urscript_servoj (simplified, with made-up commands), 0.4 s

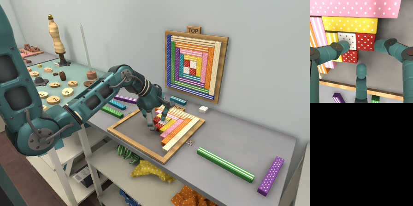R joints -26 -5 113 -20 -60 -148, 428 134 34, 18 10 -98, -98 4 -18, 44, tips 0 -30 152, 27 16 153, -26 15 152. Torso joints 710. Base. Camera 216 -421 472, 31 80 -52, 93 -38 -3
servoj([-0.4522, -0.0954, 1.9717, -0.3446, -1.0554, -2.5800])
rq_move(178)
set_thumb([0.000, -0.030, 0.152])
set_index([0.027, 0.016, 0.153])
set_middle([-0.026, 0.015, 0.152])
set_torso([0.710])
set_base([0.000, 0.000, 0.0000])

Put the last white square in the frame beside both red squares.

servoj([-0.4474, -0.1079, 2.0127, -0.3346, -1.0802, -2.5965])
rq_move(193)
set_thumb([0.000, -0.025, 0.152])
set_index([0.022, 0.013, 0.152])
set_middle([-0.022, 0.013, 0.152])
